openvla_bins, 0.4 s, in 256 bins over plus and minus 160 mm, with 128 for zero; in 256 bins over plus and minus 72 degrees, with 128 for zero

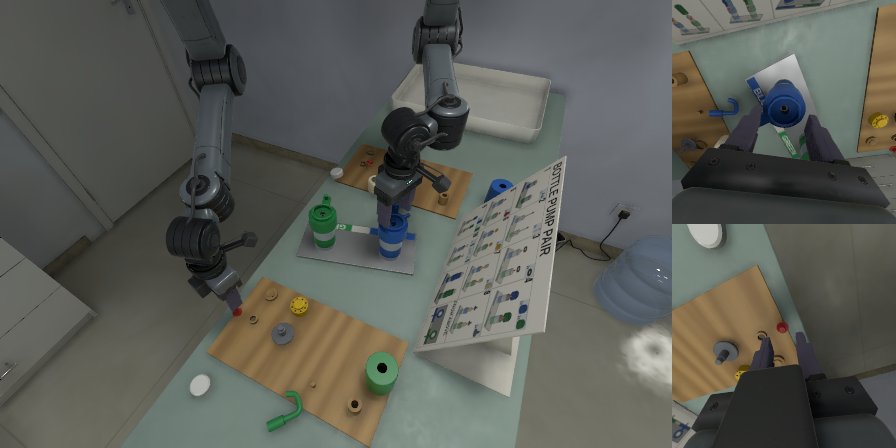R -231 159 732, 4 65 76, -77 -47 44, 34. L 132 -26 762, 4 65 76, -75 52 -41, 62. Base. Camera 724, -4 -65 -76

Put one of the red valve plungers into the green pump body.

130 146 147 127 127 128 91 128 128 128 128 128 128 169 128 128 128
